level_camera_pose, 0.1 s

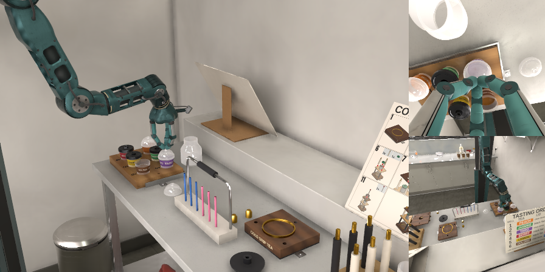R -157 625 1535, 1 100 1, -25 1 -97, 0, tips 0 -7 153, 8 4 153, -7 4 154. Base. Camera 736, -1 36 93, 100 3 0
R461656634501600501475501403000t500500500i500500500m500500500 B500500500

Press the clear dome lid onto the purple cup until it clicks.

R461658634500600500475500403000t500506497i494497497m508496496
